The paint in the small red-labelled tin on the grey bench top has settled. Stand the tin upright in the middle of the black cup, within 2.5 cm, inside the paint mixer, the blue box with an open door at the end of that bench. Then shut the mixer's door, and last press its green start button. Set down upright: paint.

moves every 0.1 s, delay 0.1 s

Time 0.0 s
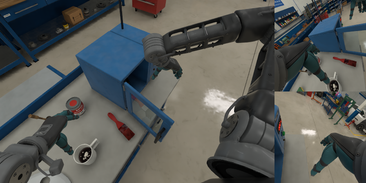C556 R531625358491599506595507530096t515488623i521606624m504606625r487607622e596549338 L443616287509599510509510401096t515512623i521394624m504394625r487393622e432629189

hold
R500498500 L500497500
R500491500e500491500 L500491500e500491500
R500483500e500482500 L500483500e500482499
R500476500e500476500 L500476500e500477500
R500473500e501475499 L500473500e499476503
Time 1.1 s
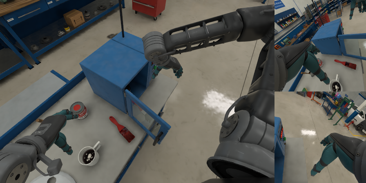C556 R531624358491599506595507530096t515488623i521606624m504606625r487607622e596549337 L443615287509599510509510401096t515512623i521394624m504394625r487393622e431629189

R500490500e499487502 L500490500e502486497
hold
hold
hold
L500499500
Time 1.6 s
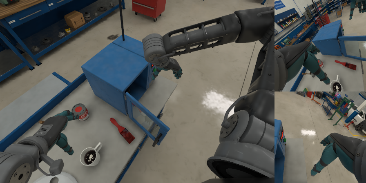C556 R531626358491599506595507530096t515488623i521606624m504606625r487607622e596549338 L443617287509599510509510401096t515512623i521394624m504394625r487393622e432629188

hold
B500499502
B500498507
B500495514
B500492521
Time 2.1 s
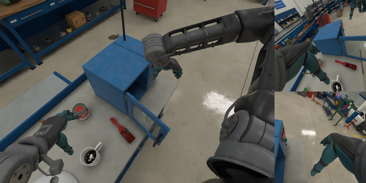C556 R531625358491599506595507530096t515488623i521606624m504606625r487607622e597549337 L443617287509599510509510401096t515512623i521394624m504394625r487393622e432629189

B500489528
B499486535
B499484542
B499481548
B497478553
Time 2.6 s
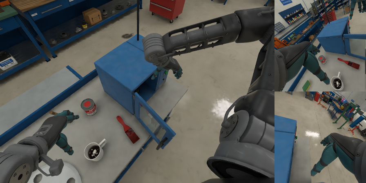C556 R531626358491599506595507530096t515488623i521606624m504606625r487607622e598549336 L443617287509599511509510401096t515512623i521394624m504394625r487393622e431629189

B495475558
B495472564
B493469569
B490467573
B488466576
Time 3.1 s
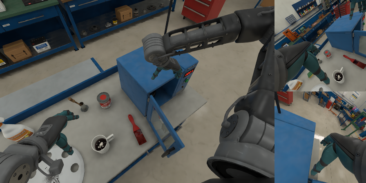C556 R531625358491599506595506530096t515488623i521606624m504606625r487607622e598549335 L443616287509599511509510401096t515512623i521394624m504394625r487393622e430629190

B485464580
B482463582
B479463584
B476464586
B473465587
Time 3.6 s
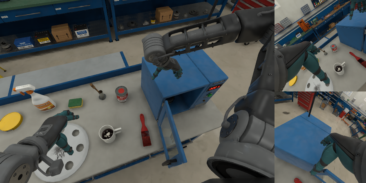C556 R531625358492599506595506530096t515488623i521606624m504606625r487607622e598549335 L443616287509599511509510401096t515512623i521394624m504394625r487393622e429629191

B471466587
B470468586
B468470585
B467474584
B466477582
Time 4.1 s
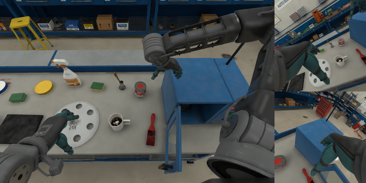C556 R531625358492599506595506530096t515488623i521606624m504606625r487607622e598549336 L443616287509599511509510401096t515512623i521394624m504394625r487393622e429629192

B467480579
B468482575
B469486572
B471489568
B473491563
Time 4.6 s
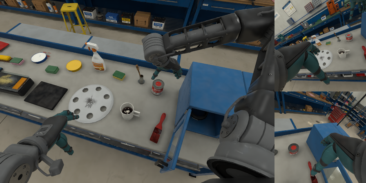C556 R531625358492599506595506530096t515488623i521606624m504606625r487607622e596549338 L443616287509599511509510401096t515512623i521394624m504394625r487393622e432629188

B476493557
B478495552
B481497546
B484498540
B487498534
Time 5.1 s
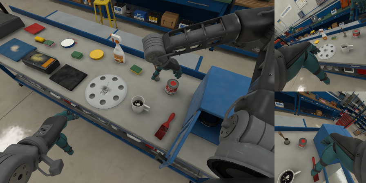C556 R531626358491599506595507530096t515488623i521606624m504606625r487607622e597549337 L443616287509599511509510401096t515512623i521394624m504394625r487393622e431629190

B490499527
R500500500 B493500519
B495500512
hold
hold
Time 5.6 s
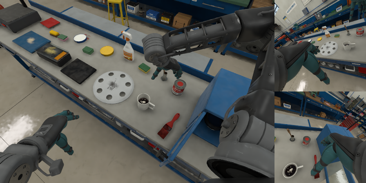C556 R531625358491599506595507530096t515488623i521606624m504606625r487607622e596549338 L443616287509599511509510401096t515512623i521394624m504394625r487393622e432629189

hold
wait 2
Rt500499500i500501500
Rt500494498i500507497m500504498r500502499
Rt499486493i500514492m500512493r500508496
Rt500481488i500519488m500515490r500516490
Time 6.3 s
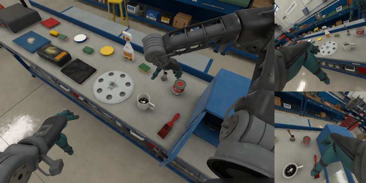C556 R531625358491599506595507530096t515486622i521607624m504607625r487607621e596549338 L443616287509599510509510401096t515512623i521394624m504394625r487393622e432629188

Rt501482487i500518487m500515489r500517488
Rt500489490i500512490m500511491
Rt500495494i500506493m500509493r500508493
Rr500506495
Ri500501498
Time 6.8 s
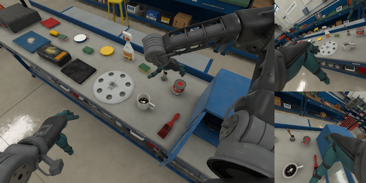C556 R531625358491599506595507530096t515464607i521629609m504628610r487627608e596549338 L443616287509599510509510401096t515512623i521394624m504394625r487393622e432629188

R503504501502500500500t500507507i500488510m500488510r500488510
R510511502506501500500t500512510i500488510r500487510e499482494
R518521504510503500500t500511509i500486510m500487510r500487509e497477493
R526530507514504500500t500509506m500494504e498482494
R530536509517504500500t500506503m500496502r500497502
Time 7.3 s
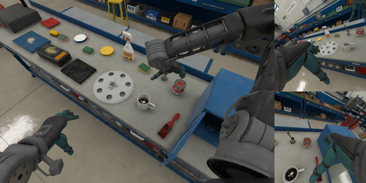C556 R535630359491599514596504529096t515474615i521617617m504618619r487618615e595544336 L443616287509599510509510401096t515512623i521394624m504394625r487393622e432629188

R530538510519504500500t500502501
R527538513519504500500t500503500i500493503m500495501
R523539515519504500500t500496498i500501500m501500500
R519540518519503500500t500502501i500501500m500501500
R515541521519503501500t500500501i500503498
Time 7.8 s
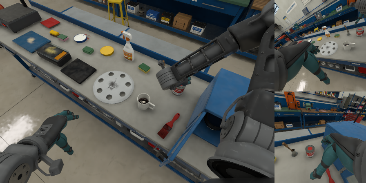C556 R549647366493590542597497523096t515480618i521610621m504612621r487615617e594549339 L443616287509599510509510401096t515512623i521394624m504394625r487393622e432629189

R513540522520504501500i500501499
R513540522520505500500
R513535518517504500500
R510522511511503500500t500500499e507535492
R506511507506501500500e499514498
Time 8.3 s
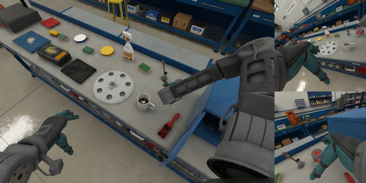C556 R557669378496569572599491514096t515479619i521614619m504614621r487615617e600582338 L443616287509599510509510401096t515512623i521394624m504394625r487393622e432628189

R504508505505501500500e496508501
R506510503504502500500e494505503
R506508503504502500500e492500505
R507508504504501500500e491500505
R507509503504501500500e492502504
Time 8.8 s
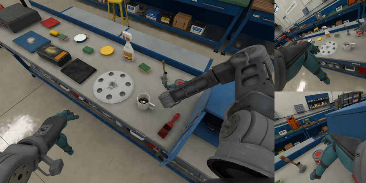C556 R559674380497562578599491511096t515480618i521614619m504614621r487615617e598586339 L443616287509599510509510401096t515512623i521394624m504394625r487393622e432628189

R506510502503501500500e492502504
R507510503504501500500e489503505
R511515504507502500500e486506506
R516521505509503500500e481513506
R519524505511503500500e480516505
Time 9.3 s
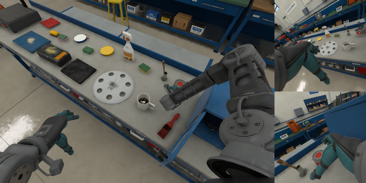C556 R563680383498554584599490509096t515480618i521614619m504614621r487615617e592588341 L443617287509599510509510401096t515512623i521394624m504394625r487393622e432629188

R523527506513503500500e478521503
R529532507515503500500
R528530506514503500500
R521523503510502500500
R512513502506502500500
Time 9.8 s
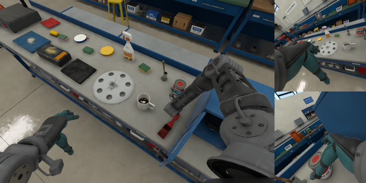C556 R576694387502532595599489501096t515480618i521614619m504614621r487615617e581601342 L443616287509599510509510401096t515512623i521394624m504394625r487393622e432629189

R505505501
R501501500
hold
hold
R497505503
R493513507
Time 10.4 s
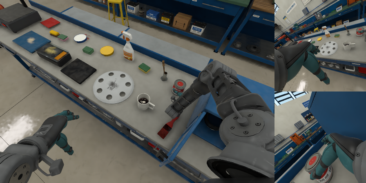C556 R579697387504527596599489499096t515480618i521614619m504614621r487615617e579606341 L443616287509599510509510401096t515512623i521394624m504394625r487393622e432629189

R492520512499500500500
R496521518e481516496
R500517522e480514497
R499513523m500498501r500499501
R500510521t500504503i500496503m500495503r500495503
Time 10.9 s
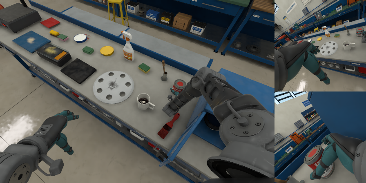C556 R577706395504528596599489499096t515480618i521614619m504614621r487615617e571613339 L443616287509599510509510401096t515512623i521394624m504394625r487393622e432629189

R500508519
R500505513t500505502i500496502
R500502505t500508503i500495502m500497501
Rt500501501i500499501m500500499
Rt500498500m500499501r500499501
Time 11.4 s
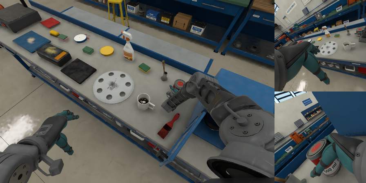C556 R577710403504528596599489499096t515486621i521609622m504609624r487610620e567617337 L443616287509599510509510401096t515512623i521394624m504394625r487393622e432629189

Rt500508502m500489501r500488502
Rt500513502
Rm500488501r500488500
Rt500504500m500488500r500489500
Rt500502501i500495502m500499500r500499500
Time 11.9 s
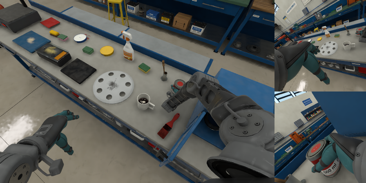C556 R577710402504528596599489499093t515496624i521611622m504597625r488597622e567617337 L443616287509599510509510401096t515512623i521394624m504394625r487393622e432629189

Rt500519502i500488504m500498500r500503500
Rt501536500i500481505m500495500
Rt502545496i499478505m500489500r500496500
R501500501500500500500m500488499r500494501
Rr500496501
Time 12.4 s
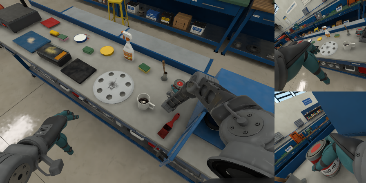C556 R577710403503528596599490500086t516499625i521604625m504596625r487595622e567617337 L443616287509599510509510401096t515512623i521394624m504394625r487393622e432629189

Rt501542496r500499500
Ri500481504m500488500r500497500
hold
R500493500
R500482500r500499500
R501470501
R501463502t506542497i500483504r501496501
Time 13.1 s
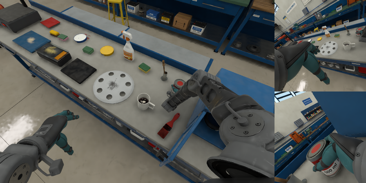C556 R577707402503529596599490500086t512499624i520603625m503596625r487596621e569614339 L443616287509599510509510401096t515512623i521394624m504394625r487393622e432629189

R501460501
R501460499501501500500
R503457499500503500500
R505452497500505500500t507543496r500496500
R506447495501507500500
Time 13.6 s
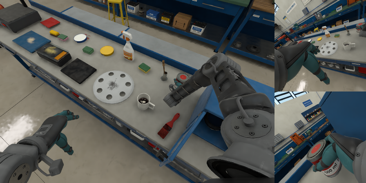C556 R577687402505529596599490498087t512498624i521605624m503596625r487596622e581597344 L443616287509599510509510401096t515512623i521394624m504394625r487393622e432629189

R505445493501509500500
R505444492500509500500
R506444491500508500500t507543496i500481504r500498500
R510445487501507500500
R514448483501506500500
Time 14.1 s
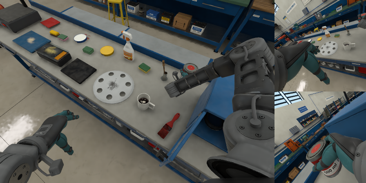C556 R581658398519529594598490483087t514498624i520604625m503595626r487596622e598580340 L443616287509599511509510401096t515512623i521394624m504394625r487393622e432629189

R519451480500505499500
R522453478500504499500t505542496i500485503
R523453477501503500500
R523453477501503500500e522462472
R523455478501503500500e514455474
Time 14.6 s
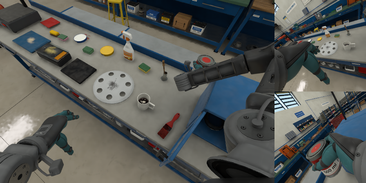C556 R590635388527529592596489475085t515499625i520603625m503596625r487596622e615565327 L443616287509599510509510401096t515512623i521394624m504394625r487393622e432629189

R522456479501503499500e507451475
R518463482501503499500t504542496m501486500r500496501e502456478
R513473487e498466483
R508484492500501500500e497479489
Ri501486504r500494501
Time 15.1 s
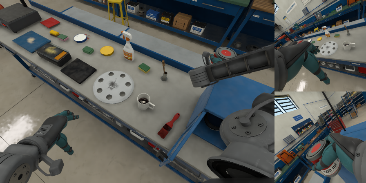C556 R601613377532528591595489470085t515500625i520603625m503596626r487596622e619543315 L443616287509599510509510401096t515512623i521394624m504394625r487393622e432629189

hold
hold
Rm501488499r500496500
hold
hold
R501498501
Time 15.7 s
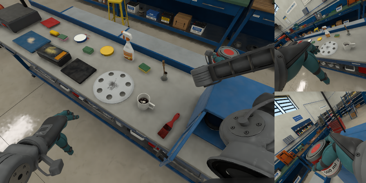C556 R602612376532528590595489469087t514499624i521606624m503595626r487595622e618540314 L443616287509599510509510401096t515512623i521394624m504394625r487393622e432629189

hold
hold
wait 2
B496500504
B490499511
B482499519
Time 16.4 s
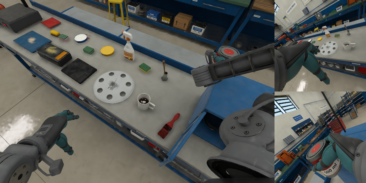C556 R602612376532528590595489469087t514499624i521606624m503596625r487595622e618540313 L443616287509599510509510401096t515512623i521394624m504394625r487393622e431629189

B475500526
Rt506543496i499484504m501488500r500497500 B468501533
B461501540
R500498500 B454502546
Rt507544496r500499500 B448504551
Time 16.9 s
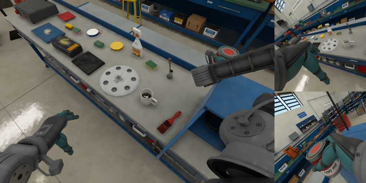C556 R602612376532528590595489469088t514498624i520607624m503595626r487595622e618540313 L443616287509599510509510401096t515512623i521394624m504394625r487393622e432629189

B443507556
B439510561
B436513564
B433517566
B432521568
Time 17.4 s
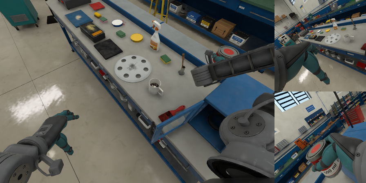C556 R602611376533528590595489469088t515498624i520607624m503595626r487595622e619540314 L443616287509599511509510401096t515512623i521394624m504394625r487393622e429629194

B431524570
B432528570
B435532569
B438534568
B442535566
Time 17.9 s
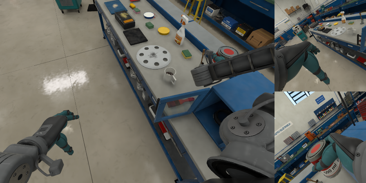C556 R602612376533528590595489469088t515498624i520607624m503595626r487595622e619540315 L443616287509599510509510401096t515512623i521394624m504394625r487393622e430629195

Rt505544496i501485504 B447536563
B453536559
B459535554
B465532549
B470529543
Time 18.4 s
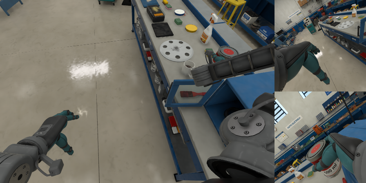C557 R602612376533528590595489469088t514498624i521607624m503595626r487595622e620540315 L443616287509599511509510401096t515512623i521394624m504394625r487393622e431629193

B476526537
B481522530
B486516523
B491511515
B496506508
